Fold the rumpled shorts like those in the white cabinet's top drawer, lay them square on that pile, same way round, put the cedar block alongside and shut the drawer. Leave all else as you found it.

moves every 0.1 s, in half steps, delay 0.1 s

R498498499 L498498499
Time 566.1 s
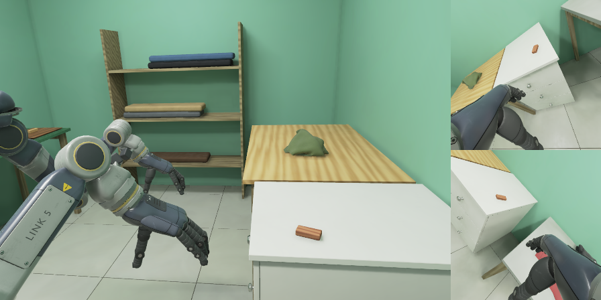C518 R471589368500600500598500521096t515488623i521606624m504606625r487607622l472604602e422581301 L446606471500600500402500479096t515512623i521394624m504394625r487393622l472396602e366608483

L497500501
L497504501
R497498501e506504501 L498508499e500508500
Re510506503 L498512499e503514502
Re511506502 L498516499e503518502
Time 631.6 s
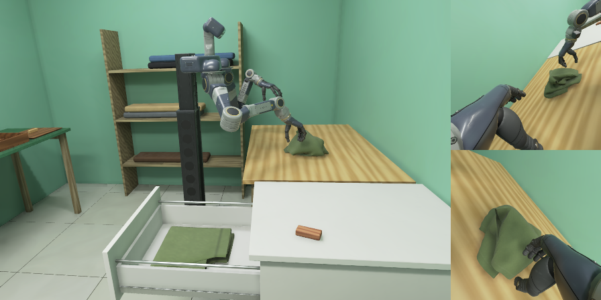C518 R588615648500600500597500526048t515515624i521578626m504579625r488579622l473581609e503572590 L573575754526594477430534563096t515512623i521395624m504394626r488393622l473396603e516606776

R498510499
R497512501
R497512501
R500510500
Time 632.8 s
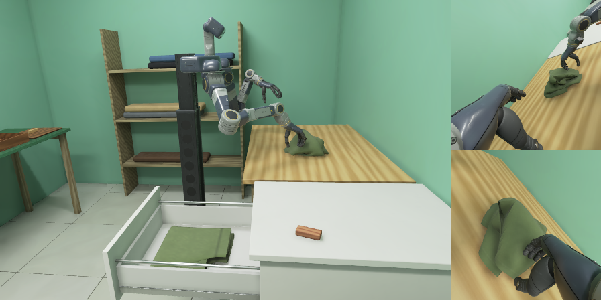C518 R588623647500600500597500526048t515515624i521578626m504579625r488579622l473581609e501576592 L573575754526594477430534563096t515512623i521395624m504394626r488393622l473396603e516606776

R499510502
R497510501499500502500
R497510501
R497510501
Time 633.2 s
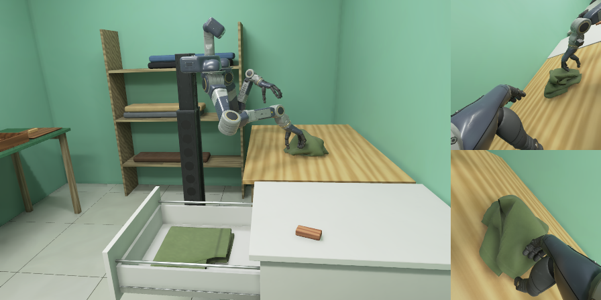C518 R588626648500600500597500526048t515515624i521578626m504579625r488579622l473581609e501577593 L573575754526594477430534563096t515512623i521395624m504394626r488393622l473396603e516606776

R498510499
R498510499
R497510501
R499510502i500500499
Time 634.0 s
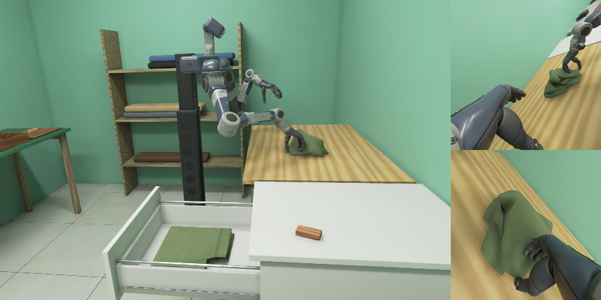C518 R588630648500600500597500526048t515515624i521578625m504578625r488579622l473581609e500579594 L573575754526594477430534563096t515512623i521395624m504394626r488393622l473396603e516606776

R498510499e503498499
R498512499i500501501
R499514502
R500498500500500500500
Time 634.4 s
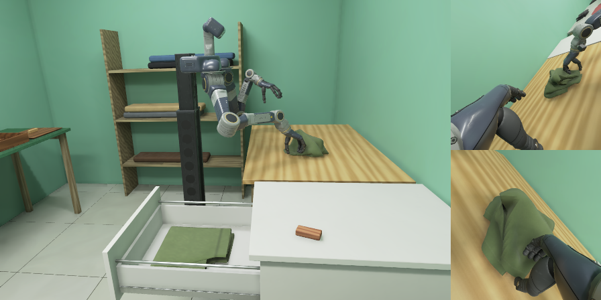C518 R589632648501600500597499526047t515515624i521577625m504578625r488579622l473581609e499579594 L572575754526594477430534563096t515512623i521395624m504394626r488393622l473396603e516606776

R498498499
hold
R497502501
Ri501502500
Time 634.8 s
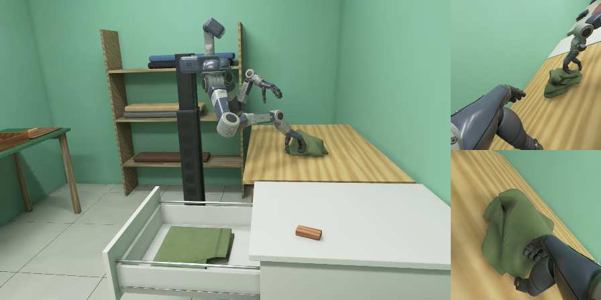C518 R589631648501600500596499526047t515515624i521578625m504578625r488579622l473581609e499579594 L573575754526594477430534563096t515512623i521395624m504394626r488393622l473396603e516606776

Rm500501501
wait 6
Rm500500499
hold
hold
hold
hold
Ri500502501
Rm500500501
hold
Ri500502500
hold
hold
Rm500501500
hold
hold
Ri500502500
hold
hold
hold
hold
hold
Rm500500499
hold
Ri501502500
hold
hold
Rm500500501
R497502501499500502500t500505500i500496500m500496501r500495500l500495500
Ri500495500
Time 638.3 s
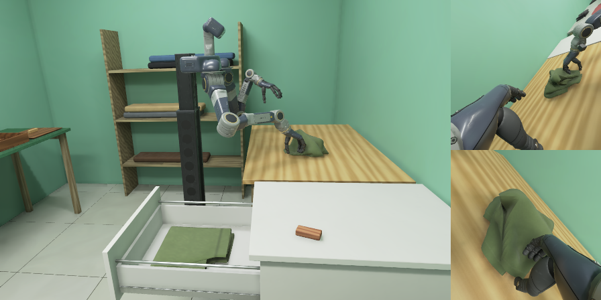C518 R588631648501600500596499526048t515515624i521578625m504578625r488579622l473581609e499579594 L572575754526594477430534563096t515512623i521395624m504394626r488393622l473396603e516606776

Ri500495500m500495500r500495500l500495500
Rt500504500i500495500m500495500r500495500l500495500
Rt499504500i500495500m500495500r500495500l500495500
Ri500495500m500495500r500495500l500495500
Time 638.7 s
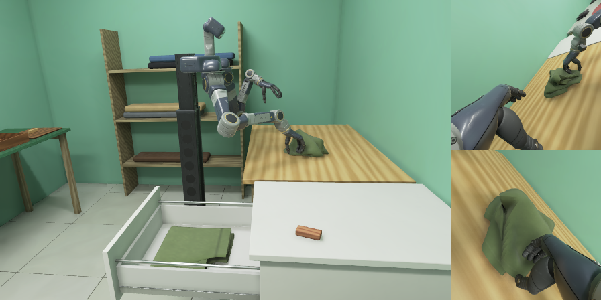C518 R588632648500600500596500526034t515522624i521571625m504571625r488571622l473573609e500579594 L573575754526594477430534563096t515512623i521395624m504394626r488393622l473396603e516606776

Rt500504500i500495500m500495500r500495500l500495500
R500500500t500504500i500495500m500495500r500495500l500495500
R500502500t500504500i500495500m500495500r500494500l500495500
R500504500t500504500i500495500m500495500r500494500l500495500
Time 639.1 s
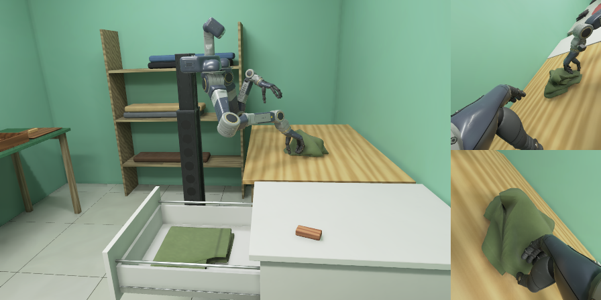C518 R589632648500600500596500526024t515526624i521565625m504565625r488565622l472567609e500579594 L573575754526594477430534563096t515512623i521395624m504394626r488393622l473396603e516606776

R497504501t500505500i500495500m500495500r500494500l500495500
R497504501t500505500i500495500m500495500r500494500l500495500
R497506501t500505500i500495500m500494500r500494500l500495500
Rt500506500i500495500m500494500r500494500l500495500
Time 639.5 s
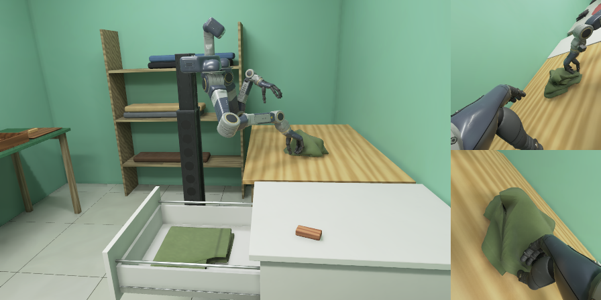C518 R589633648500600500596500526015t515530625i521560625m504560626r488559622l472561609e500579594 L572575754526594477430534563096t515512623i521395624m504394626r488393622l473396603e516606776

Rt500506500i500495500m500494500r500495500l500495500
R497504501t500506500i500494500m500494500r500495500l500495500
R497504501t500507499i500494499m500494499r500494500l500495500
R497504501t500508499i500493499m500494499r500494500l500495500
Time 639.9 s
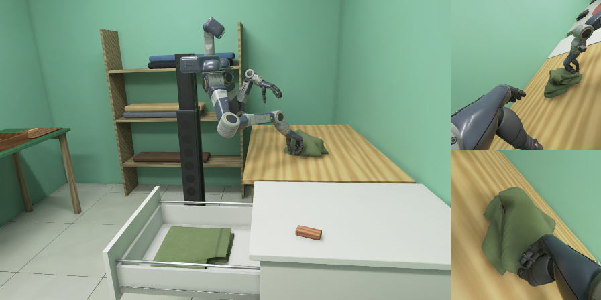C518 R589633648500600500596500526005t515534625i521555626m504553626r488552622l472555609e500580594 L573575754526594477430534563096t515512623i521395624m504394626r488393622l473396603e516606776

Rt500505499i500493498m500494499l500495500
Rt500503499i500493498
Rt500512497m500496498
Rt502525492i498489496m501494497
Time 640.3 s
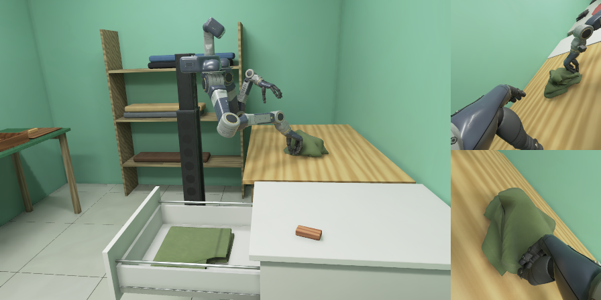C518 R589633648500600500596500526002t515534626i522551626m504550626r488547622l472549609e500580595 L573575754526594477430534563096t515512623i521395624m504394626r488393622l473396603e516606776

Rt504535485i498484493m501492495
Rt504536483i498482492m501490495
Rt505536483i500481491m501489494
hold
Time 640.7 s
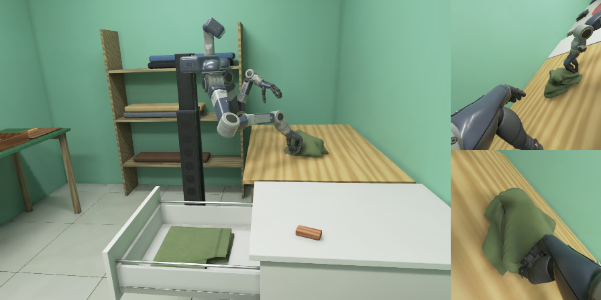C518 R589633648500600500596500526000t514537625i518552626m503551626r488547622l472549609e500580594 L572575754526594477430534563096t515512623i521395624m504394626r488393622l473396603e516606776

hold
hold
hold
hold
hold
hold
hold
hold
hold
hold
hold
hold
R497506501
hold
R497504501
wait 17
R498496499
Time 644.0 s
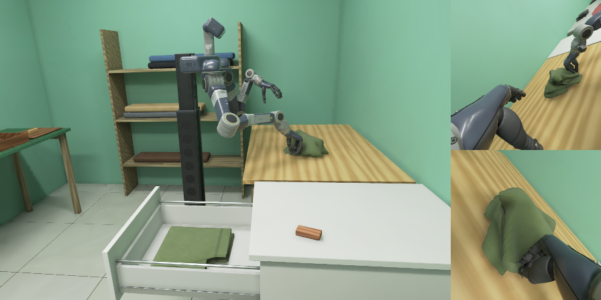C518 R589633648500600500596500526000t515537625i520552626m503551626r488547622l472549609e500580594 L572575754526594477430534563096t515512623i521395624m504394626r488393622l473396603e516606776

R497490501
R499484502
R499474502
R499464502
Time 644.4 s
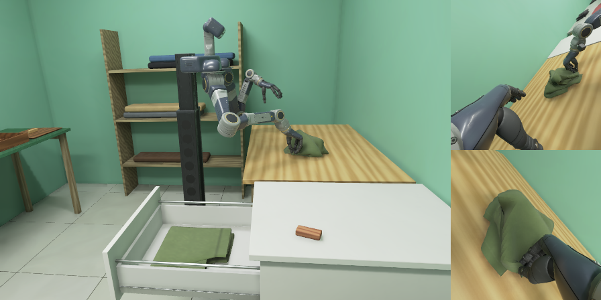C518 R589630648500600500596500526000t515537625i520552626m503551626r488547622l472549609e500579594 L573575754526594477430534563096t515512623i521395624m504394626r488393622l473396603e516606776

R501458503
R501456503
R501456503
R500456504501500498500e512478491
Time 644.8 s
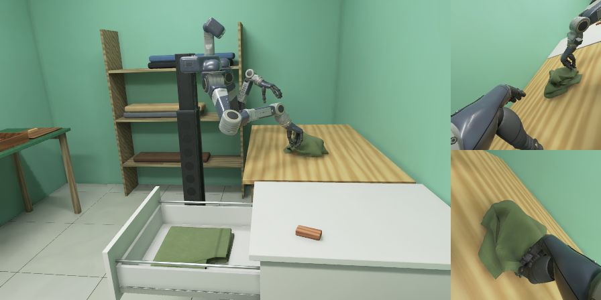C518 R589622648500600500596500526000t515537625i520552626m503551626r488547622l472549609e502576593 L573575754526594477430534563096t515512623i521395624m504394626r488393622l473396603e516606776

R500458504502500497500
R500458504501500494500
R502458504502500492500
R501456505502500492500
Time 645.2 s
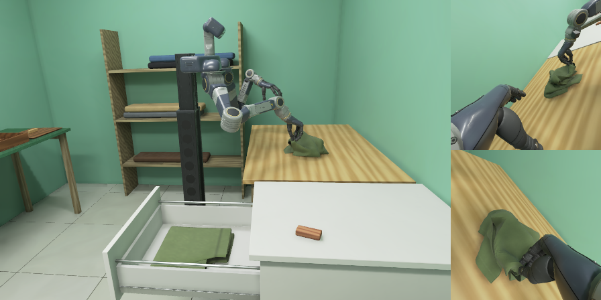C518 R590611649504600501596496526000t515537625i520552626m503551626r488547622l472549609e503572591 L573575754526594477430534563096t515512623i521395624m504394626r488393622l473396603e516606776

R501458505502500492500
R501458505502500492500
R501458505502500492500e504486493
R503458506502500492500e507486495
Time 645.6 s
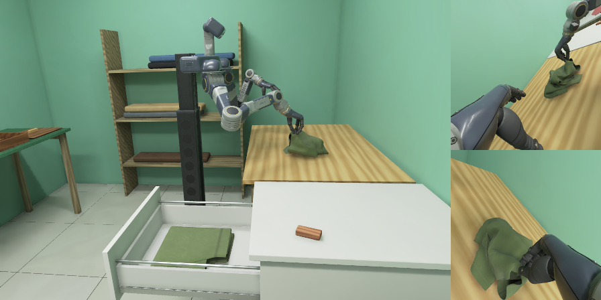C518 R591602650510599503596490526000t515537625i520552626m503551626r488547622l472549609e503570590 L573575754526594477430534563096t515512623i521395624m504394626r488393622l473396603e516606776

R505458507502500492500e506488494
R504458509502498492500
R504458509502500492500
R505464507502500492500
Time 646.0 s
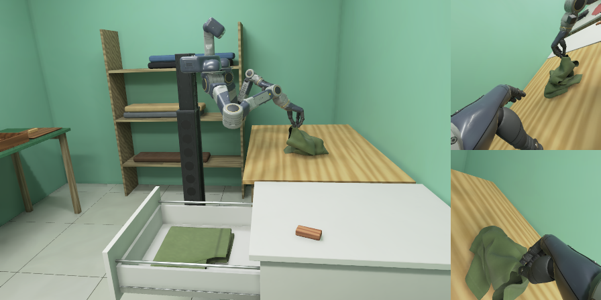C518 R592593652516599505595484526000t515537625i520552626m503551626r488547622l472549609e505567589 L573575754526594477430534563096t515512623i521395624m504394626r488393622l473396603e516606776

R504470505501500494500
R502478504500500496500
R500484504500500496500
R499490502
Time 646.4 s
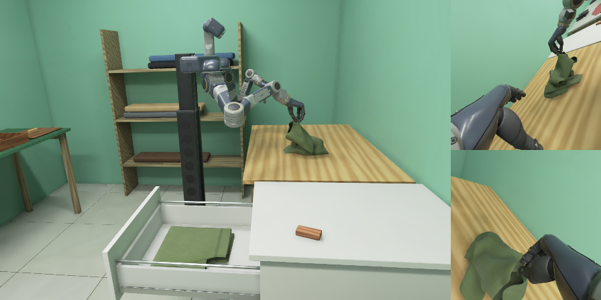C518 R593588653520598505594480526000t515537625i520552626m503551626r488547622l472549609e506567589 L573575754526594477430534563096t515512623i521395624m504394626r488393622l473396603e516606776

hold
hold
hold
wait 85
R498492503501500498500
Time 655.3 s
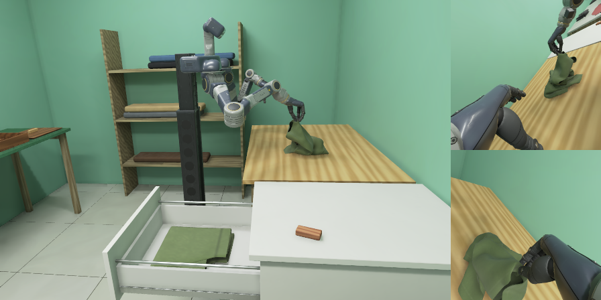C518 R593588653520598505594479526000t515537625i520552626m503551626r488547622l472549609e506566589 L573575754526594477430534563096t515512623i521395624m504394626r488393622l473396603e516606776

R500484504502500497500 L496498502498500499500
R500474504501500494500 L498496503498500496500
R500466507502500492500 L497494505496502495500
R499456509503500488500e503486495 L496494507496502495500
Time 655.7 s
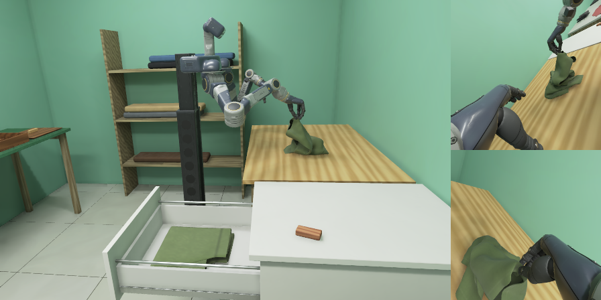C518 R594584654523597506594476526000t515537625i520552626m503551626r488547622l472549609e507566589 L573574754527593476431536562096t515512623i521395624m504394626r488393622l473396603e516606776

R501450510504500486500 L496494507496502495500
R503442511505500484500 L496492507494502494500
R502436513505500484500 L496490507492502493500
R503432511505500484500 L496490507492502493500
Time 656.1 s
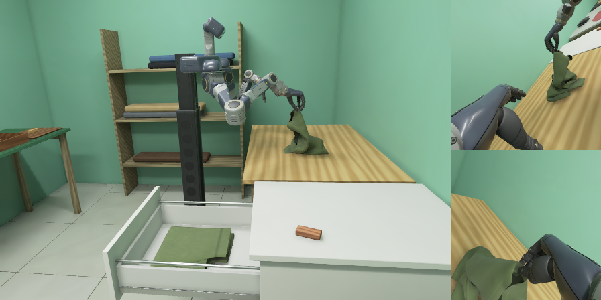C518 R595571656535593509590464525000t515537625i520552626m503551626r488547622l472549609e508563588 L572572755531591471434542562096t515512623i521395624m504394626r488393622l473396603e514607775

R503432511506500482500e513484501 L496492507492502493500
R502432513506500482500e513482498 L497492510494502494500
R502432513506500482500e515486502 L497490510494502494500
R501432510504500481500e513486501 L496490507492502493500
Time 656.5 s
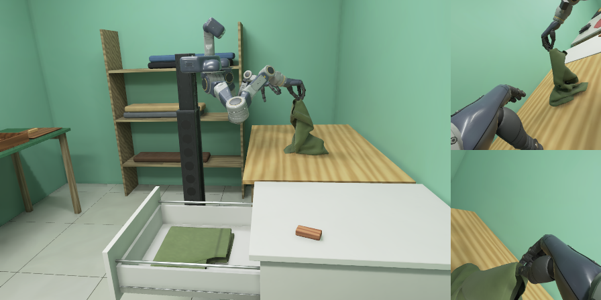C518 R597556659546588513585452523000t515537625i520552626m503551626r488547622l472549609e511560588 L572570757535587466437549560096t515512623i521395624m504394626r488393622l473396603e513607775

R502432508504500481500e513484501 L496492507492502493500
R502432508506500482500e513484501 L496492507493502492500
R502430508506500482500e515484502 L496490507493502492500
R500432507506500482500e516484505 L497492510492502493500
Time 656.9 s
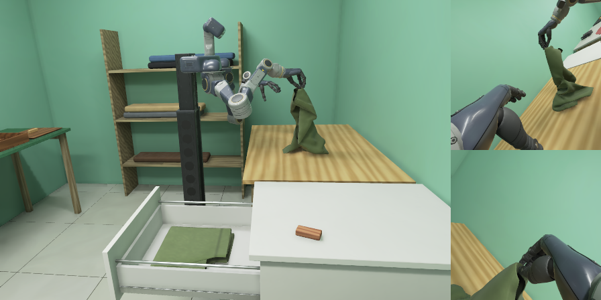C518 R598541661557580516577440521000t515537625i520552626m503551626r488547622l472549609e514556588 L572568758539583461441556558096t515512623i521395624m504394626r488393622l473396603e511608774

R500432507506500482500e516484505 L497492510494502494500
R500432507504500481500e516482505 L496492507494502494500
R500432504504500481500e514482504 L496490507492502493500
R500432504505500484500e513480501 L496490507492502493500
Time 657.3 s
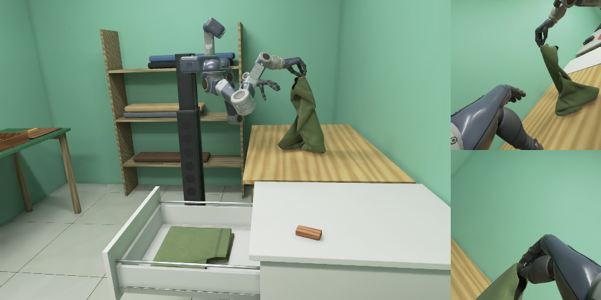C518 R599526662567572518569430519000t515538625i520552626m503551626r488547622l472549609e517552589 L572566760542579456444561556096t515512623i521395624m504394626r488393622l473396603e511608774

R500430504505500484500e516474505 L496492507492502493500
R500430504504500486500 L496492507492502493500
R500432504505500487500 L495492509493502492500
R500432504505500487500 L497492510495502493500
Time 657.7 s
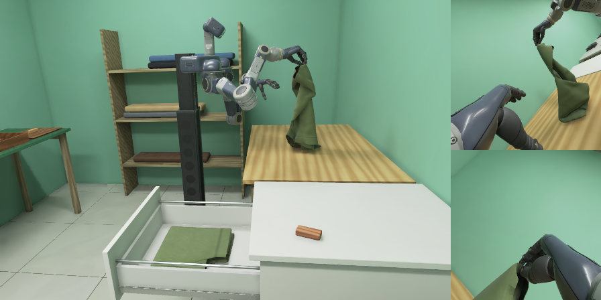C518 R600512663574565520562424517000t515538625i520552626m503551626r488547622l472549609e520547590 L571565761545575451448566554096t515512623i521395624m504394626r488393622l473396603e510608773

R500430504504500486500e517470507 L498490508494502494500
R501430503505500484500e511470504 L496490507492502493500
R498430503505500484500e516476509 L496492507492502493500
R499430502504500486500e517478510 L496492507492502493500
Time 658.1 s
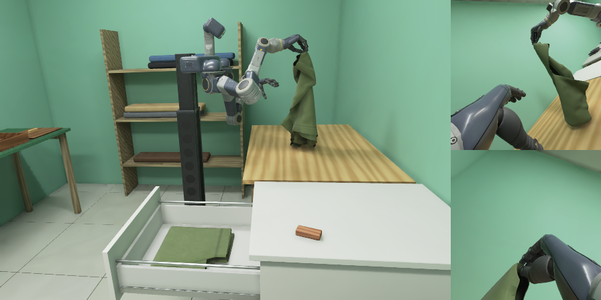C518 R601497664580556522554417514000t515538625i520552626m503551626r488547622l472549609e523541591 L571563762548570447453572551096t515512623i521395624m504394626r488393622l473396603e509609773

R499432502504500486500e516472512 L496492507492502493500
R499438502504500486500e511476509 L496492507494502494500
R497444501503500488500 L496492507496502495500
R497454501503500490500 L497494505496500495500
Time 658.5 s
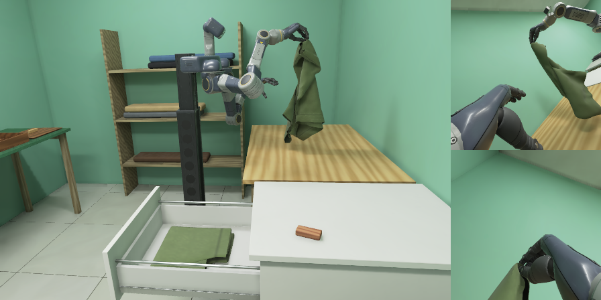C518 R602482664585547523545412512000t515538625i520552626m503551626r488547622l472549609e527534593 L571561764550565443457576548096t515512623i521395624m504394626r488393622l473396603e509609772

R497464501502500492500 L498494503496500495500
R498472499501500494500
R498480499 L496496502499502497500
R497488501501500498500
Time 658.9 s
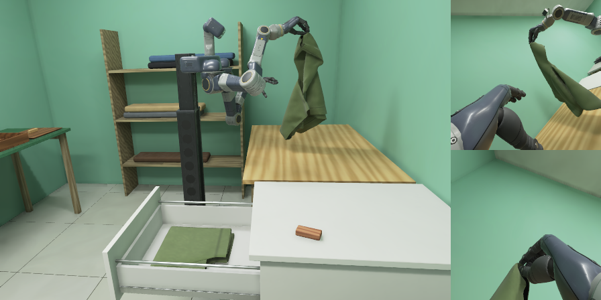C518 R602476664587543524541410512000t515538625i520552626m503551626r488547622l472549609e528532594 L571560764552562441459578547096t515512623i521395624m504394626r488393622l473396603e508609772

L497500501
R496498500501502498500
hold
hold
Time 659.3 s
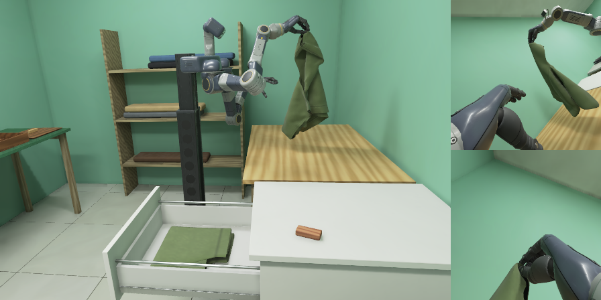C518 R602475664587542524541409511000t515538625i520552626m503551626r488547622l472549609e529532595 L571560764552562441460579547096t515512623i521395624m504394626r488393622l473396603e509609772

hold
hold
hold
hold
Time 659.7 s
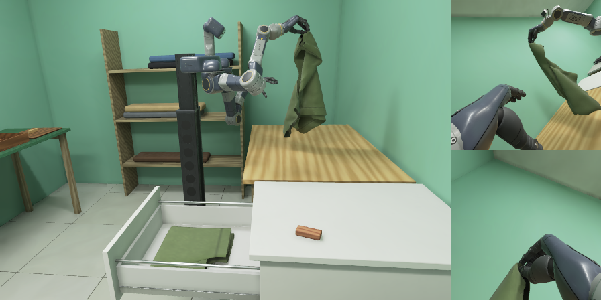C518 R602475664588542523541409511000t515538625i520552626m503551626r488547622l472549609e529532595 L571560764552562441460579547096t515512623i521395624m504394626r488393622l473396603e509609772

hold
hold
hold
hold
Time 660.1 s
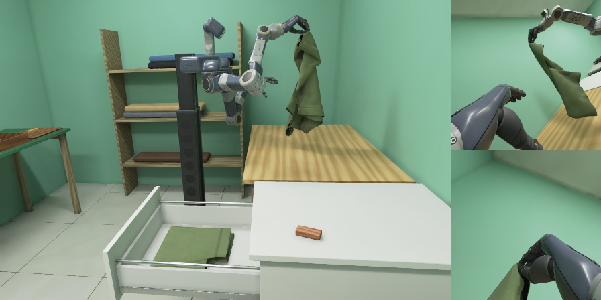C518 R602475664588542523541409511000t515538625i520552626m503551626r488547622l472549609e529532595 L571560764552562441460579547096t515512623i521395624m504394626r488393622l473396603e509609772

hold
hold
hold
hold
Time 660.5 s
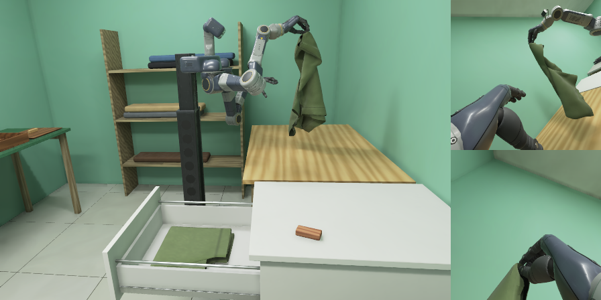C518 R602475664588542523541409511000t515538625i520552626m503551626r488547622l472549609e529532595 L571560764552562441460579547096t515512623i521395624m504394626r488393622l473396603e509609772

hold
hold
hold
hold
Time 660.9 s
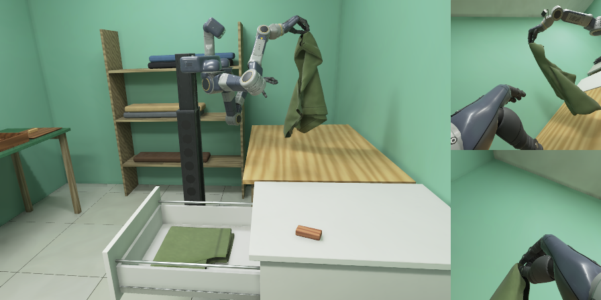C518 R602475664588542523541409511000t515538625i520552626m503551626r488547622l472549609e529532595 L571560764552562441460579547096t515512623i521395624m504394626r488393622l473396603e509609772

hold
hold
hold
hold
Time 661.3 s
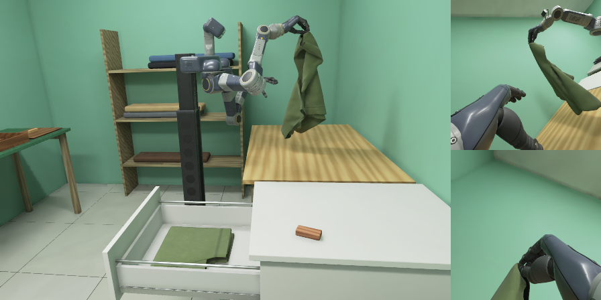C518 R602475664588542523541409511000t515538625i520552626m503551626r488547622l472549609e529532595 L571560764552562441460579547096t515512623i521395624m504394626r488393622l473396603e509609772

hold
hold
hold
hold
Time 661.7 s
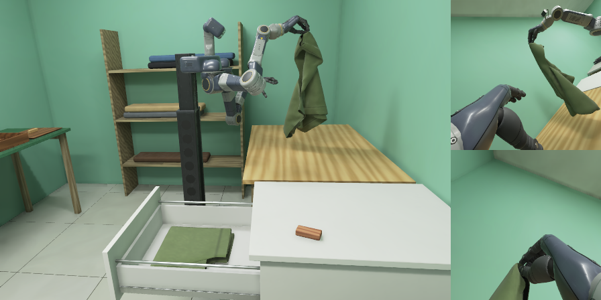C518 R602475664588542523541409511000t515538625i520552626m503551626r488547622l472549609e529532595 L571560764552562441460579547096t515512623i521395624m504394626r488393622l473396603e509609772

hold
hold
hold
hold
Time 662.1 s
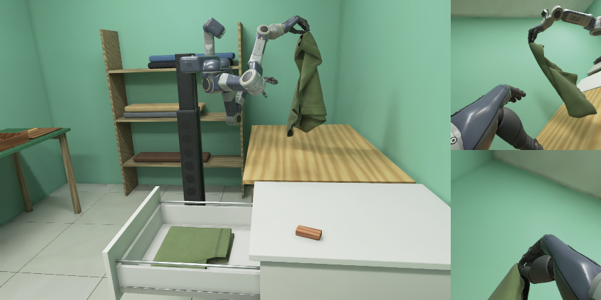C518 R602475664588542523541409511000t515538625i520552626m503551626r488547622l472549609e529532595 L571560764552562441460579547096t515512623i521395624m504394626r488393622l473396603e509609772

hold
hold
hold
hold
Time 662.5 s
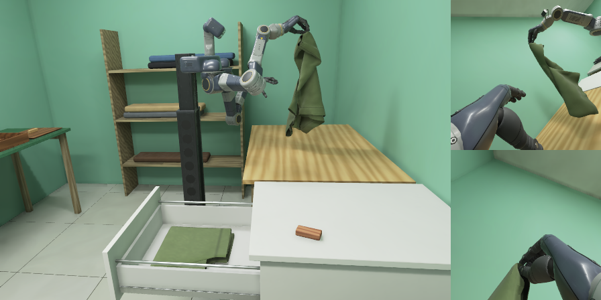C518 R602475664588542523541409511000t515538625i520552626m503551626r488547622l472549609e529532595 L571560764552562441460579547096t515512623i521395624m504394626r488393622l473396603e509609772

hold
hold
hold
hold
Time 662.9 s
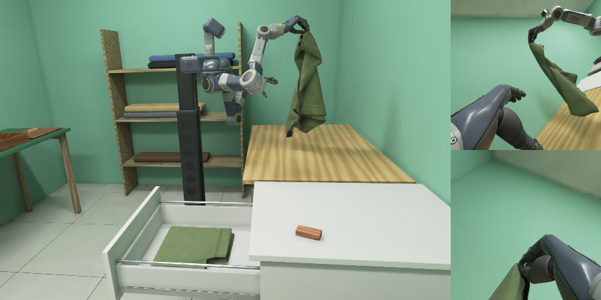C518 R602475664588542523541409511000t515538625i520552626m503551626r488547622l472549609e529532595 L571560764552562441460579547096t515512623i521395624m504394626r488393622l473396603e509609772

hold
hold
hold
hold
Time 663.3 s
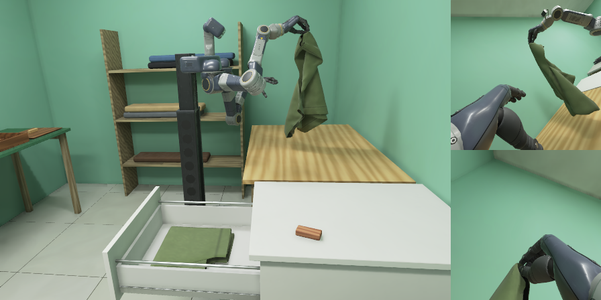C518 R602475664588542523541409511000t515538625i520552626m503551626r488547622l472549609e529532595 L571560764552562441460579547096t515512623i521395624m504394626r488393622l473396603e509609772

hold
hold
hold
hold
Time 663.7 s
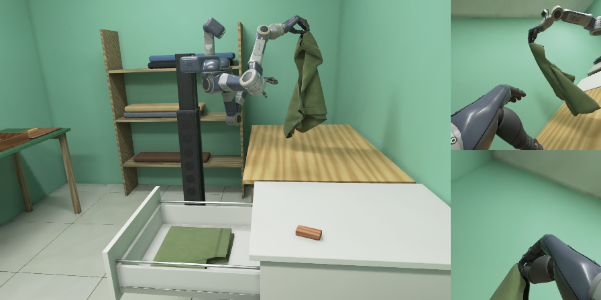C518 R602475664588542523541409511000t515538625i520552626m503551626r488547622l472549609e529532595 L571560764552562441460579547096t515512623i521395624m504394626r488393622l473396603e509609772

hold
hold
hold
hold
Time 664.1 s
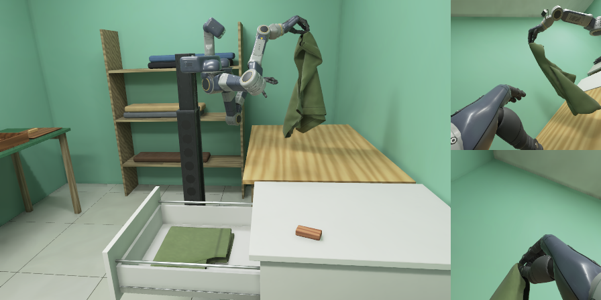C518 R602475664588542523541409511000t515538625i520552626m503551626r488547622l472549609e529532595 L571560764552562441460579547096t515512623i521395624m504394626r488393622l473396603e509609772

hold
hold
hold
hold
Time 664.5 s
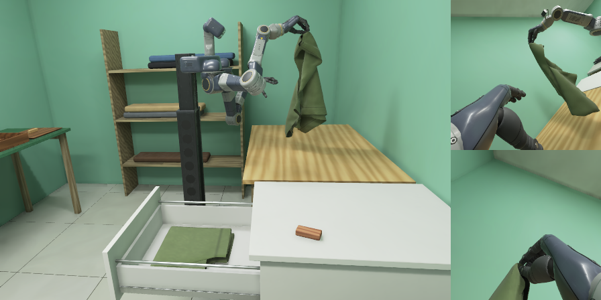C518 R602475664588542523541409511000t515538625i520552626m503551626r488547622l472549609e529532595 L571560764552562441460579547096t515512623i521395624m504394626r488393622l473396603e509609772

hold
hold
hold
hold
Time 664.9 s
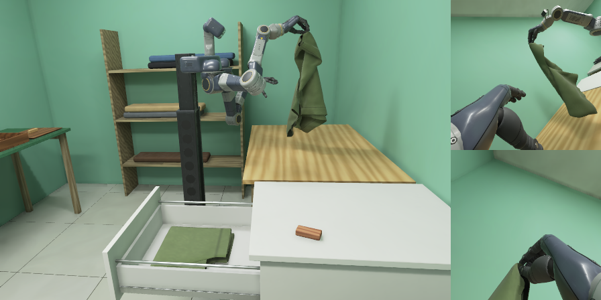C518 R602475664588542523541409511000t515538625i520552626m503551626r488547622l472549609e529532595 L571560764552562441460579547096t515512623i521395624m504394626r488393622l473396603e509609772

hold
hold
hold
hold
